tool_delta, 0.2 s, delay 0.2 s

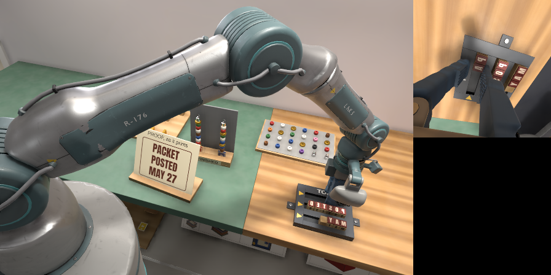R 359 655 505, -1 100 -4, -30 -4 -95, 26. Base. Camera 686, 1 65 76, 100 -2 0

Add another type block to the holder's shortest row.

R500502501 B500500500
